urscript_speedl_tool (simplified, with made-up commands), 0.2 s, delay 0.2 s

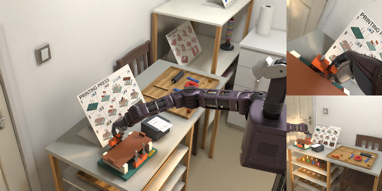R -122 1064 1246, -6 100 -4, -79 -3 62, 16, tips 13 25 104, 21 53 105, 5 54 104, -8 36 47, -18 35 43. Base. Camera 1153, 0 55 84, 100 0 0

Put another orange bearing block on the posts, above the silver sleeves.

speedl(in_tool([0.000, 0.000, 0.007, 0.00, 0.00, 0.00]), a=5)
rq_move(191)
set_thumb([0.001, -0.032, 0.001])
set_index([0.000, 0.022, 0.001])
set_middle([0.001, 0.021, 0.001])
set_ring([0.000, 0.000, 0.000])
set_little([0.000, 0.000, 0.000])
set_base([0.000, 0.000, 0.00])
